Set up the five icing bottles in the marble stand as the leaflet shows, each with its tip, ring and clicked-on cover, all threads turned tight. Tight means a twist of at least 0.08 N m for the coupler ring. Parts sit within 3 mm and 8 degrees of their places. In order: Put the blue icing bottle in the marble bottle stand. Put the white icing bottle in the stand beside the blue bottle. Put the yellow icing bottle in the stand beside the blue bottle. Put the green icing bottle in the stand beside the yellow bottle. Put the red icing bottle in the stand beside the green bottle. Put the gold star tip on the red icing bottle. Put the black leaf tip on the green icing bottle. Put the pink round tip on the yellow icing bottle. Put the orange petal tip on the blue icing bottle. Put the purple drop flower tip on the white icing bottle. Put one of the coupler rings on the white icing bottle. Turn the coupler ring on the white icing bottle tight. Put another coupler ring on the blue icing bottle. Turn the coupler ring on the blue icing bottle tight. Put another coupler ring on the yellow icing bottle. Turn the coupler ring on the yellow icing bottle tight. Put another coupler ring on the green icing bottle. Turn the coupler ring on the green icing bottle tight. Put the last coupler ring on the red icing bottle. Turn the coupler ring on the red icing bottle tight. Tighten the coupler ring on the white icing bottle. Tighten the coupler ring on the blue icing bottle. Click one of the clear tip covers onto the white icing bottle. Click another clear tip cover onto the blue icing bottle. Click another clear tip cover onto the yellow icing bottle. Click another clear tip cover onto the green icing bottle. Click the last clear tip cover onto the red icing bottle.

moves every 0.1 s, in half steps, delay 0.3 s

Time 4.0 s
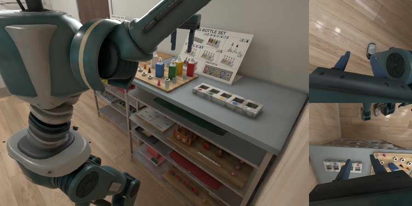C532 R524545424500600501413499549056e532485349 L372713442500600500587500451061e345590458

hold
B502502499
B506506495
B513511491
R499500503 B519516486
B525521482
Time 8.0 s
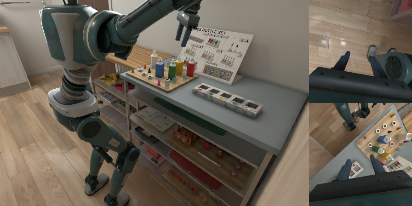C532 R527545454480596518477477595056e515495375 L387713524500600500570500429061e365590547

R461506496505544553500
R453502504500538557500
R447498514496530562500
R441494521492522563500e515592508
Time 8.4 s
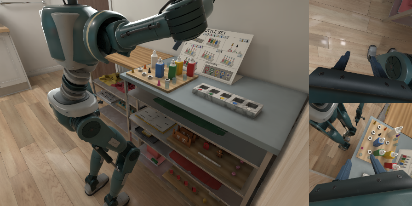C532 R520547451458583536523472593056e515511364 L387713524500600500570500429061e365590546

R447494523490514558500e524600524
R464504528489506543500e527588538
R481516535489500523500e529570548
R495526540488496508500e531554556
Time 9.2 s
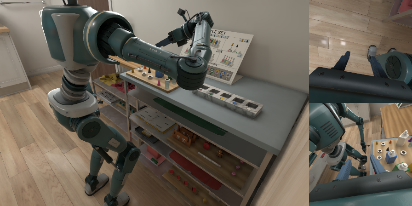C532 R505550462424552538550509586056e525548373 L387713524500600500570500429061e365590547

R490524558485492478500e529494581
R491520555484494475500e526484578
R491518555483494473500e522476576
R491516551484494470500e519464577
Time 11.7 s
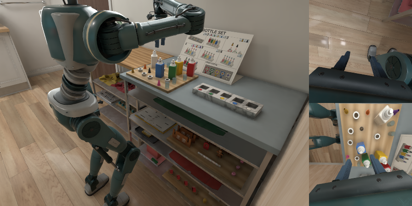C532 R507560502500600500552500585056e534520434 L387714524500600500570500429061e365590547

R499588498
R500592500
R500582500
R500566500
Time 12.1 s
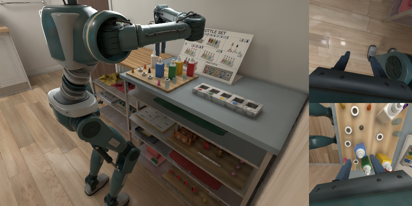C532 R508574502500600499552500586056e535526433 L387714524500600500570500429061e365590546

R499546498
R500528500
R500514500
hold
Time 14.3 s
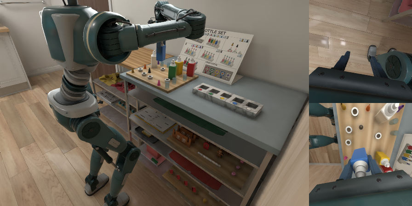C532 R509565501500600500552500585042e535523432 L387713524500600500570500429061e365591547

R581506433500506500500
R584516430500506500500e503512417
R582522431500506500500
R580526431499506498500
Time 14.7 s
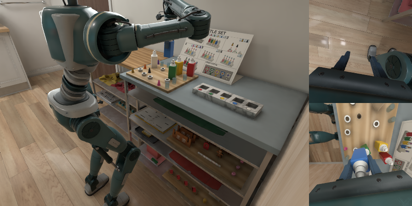C532 R521560491500600500556500583042e537523420 L387714524500600500570500429061e365591547

R582530431499508498500
R580528431500508500500
R580528431500506500500
R581530433499506498500
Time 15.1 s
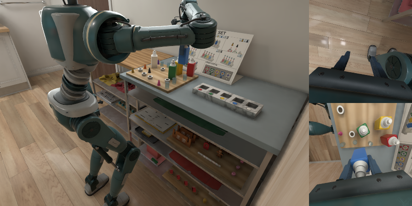C532 R539564476500600500560500580042e537526402 L387714524500600500570500429061e365590547

R580530434497506499500
R580530431498506501500
R580528431500506500500
R580528431499508498500e492498482
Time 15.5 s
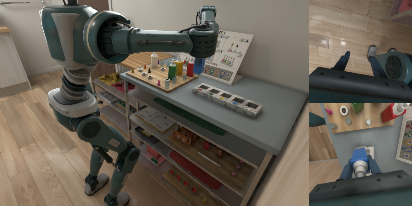C532 R558571461500600501564500577042e534530390 L387713524500600500570500429061e365590547

R581528433499508498500e494498487
R580528434501506497500
R578528435500506500500
R569524444500506500500
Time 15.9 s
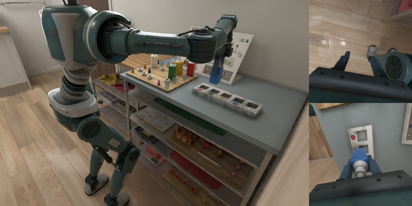C532 R576578445499600500568501574042e532532385 L387713524500600500570500429061e365590547

R555522457499504498500
R534520473499502498500
R516518488
R507508497
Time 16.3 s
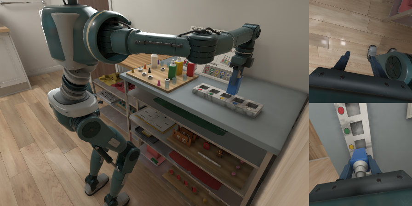C532 R593584431499600500571500570042e533533386 L387713524500600500570500429061e365590547

hold
hold
hold
hold
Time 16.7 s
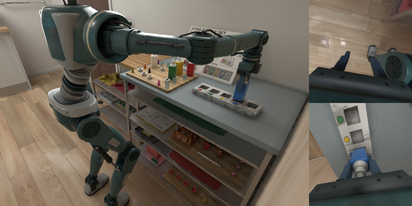C532 R598588427500600500572500569042e534534388 L387713524500600500570500429061e365590547

R500508500500502500500
R503518501
R503522501
R502522499
R500522500
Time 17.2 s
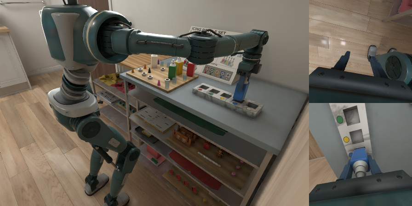C532 R598589427500600500572500569042e534534388 L387713524500600500570500429061e365590547

R500518500500500500514
R498510501
hold
R500500500
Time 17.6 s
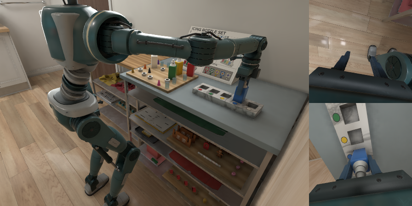C532 R598594427500600500572500569042e534536389 L387714524500600500570500429061e365590547

hold
hold
R500482500
R500462500
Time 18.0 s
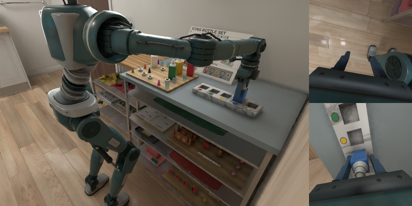C532 R598595427500600500573500569056e534536389 L387714524500600500570500429061e365590547

R499446503500502500500
R493440510500504500500
R473446532500508500500
R453460555500512500500
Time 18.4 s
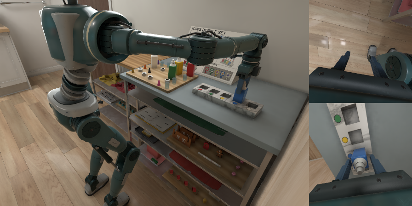C532 R598590427500600500573500569056e534535388 L387714524500600500570500429061e365590547

R440474570500512500500
R433486578500514500500
R431492583500514500500e506494517
R429496584501514502500e509494524
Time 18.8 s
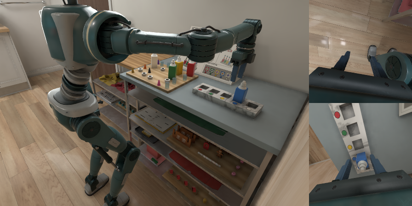C532 R591579436500600500577500564056e534532388 L387714524500600500570500429061e365590547

R429494584501514502500e510496531
R428496582501514502500e510498535
R430496581500514500500e510498540
R431494583500514500500e510494550
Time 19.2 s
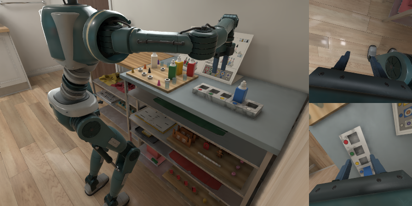C532 R575577454500600500584500555056e535531391 L387713524500600500570500429061e365590546

R429494584501516502500e509496553
R430494581501516502500e507494558
R432496581500514500500
R431496583502514499500
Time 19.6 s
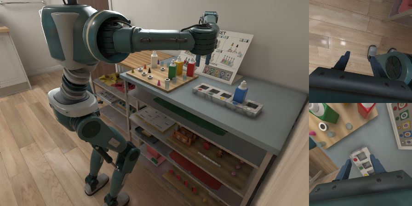C532 R559576473500600500589500545056e537530400 L387714524500600500570500429061e365590546

R431494583502514499500
R432494581500514500500
R430494581501514502500
R429494584501514502500
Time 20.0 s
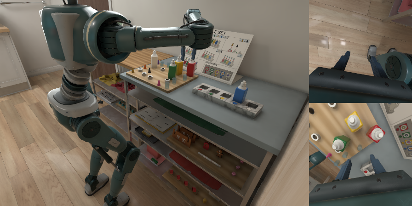C532 R544575491500600500594500535056e538529415 L387713524500600500570500429061e365590547

R433496582500514500500
R432494581502514499500
R430494581502514499500
R429494584502514499500
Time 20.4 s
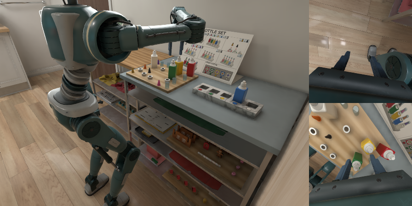C532 R528573509499600499597501525056e536528433 L387713524500600500570500429061e365590547

R431496583500514500500
R435496577500512500500
R443496567502510499500
R455500554502510499500
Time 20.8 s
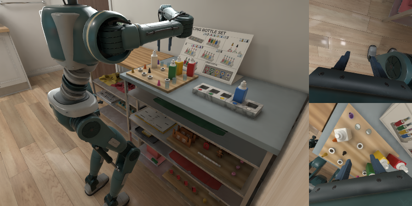C532 R512572528500600500599500514056e528527452 L387714524500600500570500429061e365590547

R470506536
R484510518
R496508506503502501500
hold
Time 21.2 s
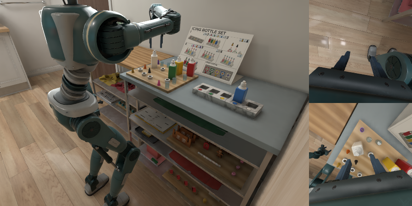C532 R501572541500600500600500506056e517526467 L387714524500600500570500429061e365590547

R500500500500500500500
R500500500
hold
hold
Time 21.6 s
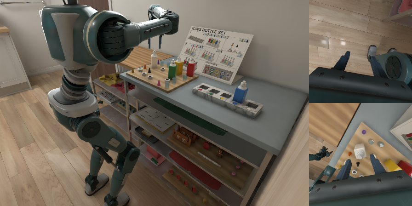C532 R500573543500600501600500505056e515527469 L387713524500600500570500429061e365590547

hold
R500514500
R500530500
R500550500
R497562499
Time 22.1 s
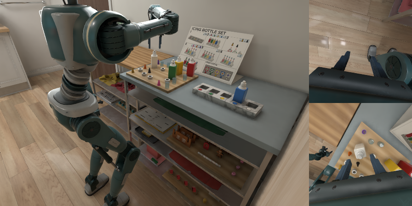C532 R500573543500600500600500505056e515527469 L387714524500600500570500429061e365590547

R497564499
R500556500
R500540500
R500526500
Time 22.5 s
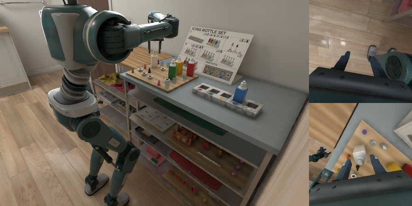C532 R500583543500600500600500505056e515532469 L387714524500600500570500429061e365590547

R500512500
R500504500
hold
R500500500500500500479
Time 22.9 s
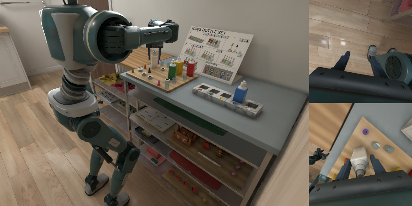C532 R500593543500600500600500505056e515537469 L387713524500600500570500429061e365590547

hold
hold
hold
hold
hold
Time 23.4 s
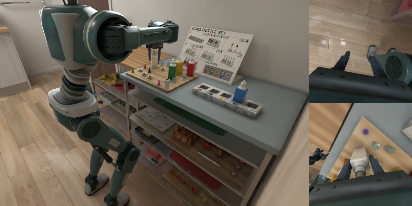C532 R500593543500600500600500505046e515537469 L387714524500600500570500429061e365590547

hold
R500500500500500500504
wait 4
R500482500
R500462500
R500436500
R500416500
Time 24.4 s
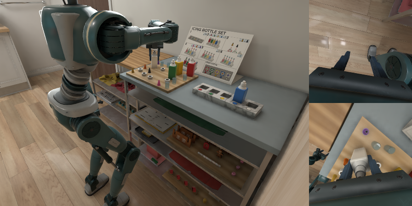C532 R500593543500600500600500505042e515537469 L387714524500600500570500429061e365590547

R502412499500498500500
R507422492500496500500
R519434474500494500500
R532446454500492500500
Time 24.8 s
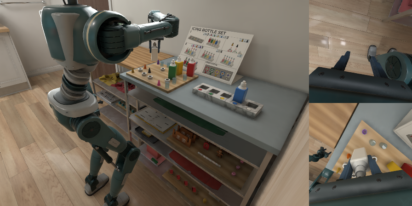C532 R500578543500600500600500505042e515530469 L387713524500600500570500429061e365590547

R546460432500490500500
R555472419500490500500e554484422
R559480413498490501500
R559488413498490501500
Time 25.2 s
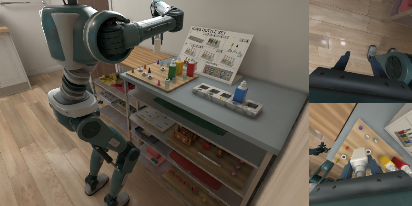C532 R506564533500600501599500512042e522523460 L387714524500600500570500429061e365590547

R560494412498488501500
R561496409498488501500
R560496410500490500500
R562496411500490500500
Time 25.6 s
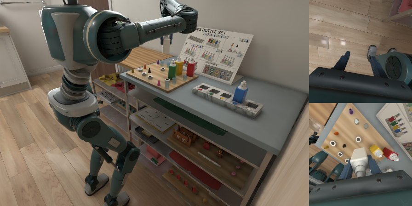C532 R518561516500600501598500519042e530521446 L387714524500600500570500429061e365590546

R561496414498488501500
R563496413498488501500
R564494415500488500500
R565494417500490500500
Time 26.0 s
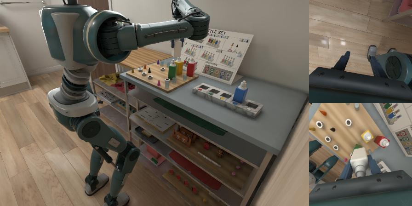C532 R532560496500600501596500527042e537523425 L387713524500600500570500429061e365590546

R567494416498490501500
R567496418498488501500
R570496419499488498500
R571494420499490498500
